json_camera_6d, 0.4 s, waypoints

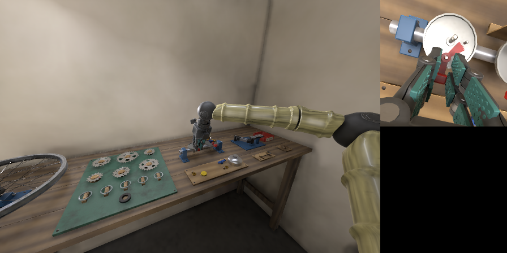R 42 108 716, -15 78 61, 91 -13 38, 17. Base. Head -12 19. Camera 436, 0 -94 -33
{"arm": {"position": [0.042, 0.108, 0.716], "rotation": [-0.378, -0.617, 0.690, 0.914, -0.130, 0.384], "gripper": 0.017}, "base": [0.000, 0.000, 0.000], "head": [-0.211, 0.339]}

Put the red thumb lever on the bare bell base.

{"arm": {"position": [0.042, 0.109, 0.716], "rotation": [-0.378, -0.611, 0.696, 0.914, -0.126, 0.386], "gripper": 0.032}, "base": [0.000, 0.000, 0.000], "head": [-0.208, 0.339]}
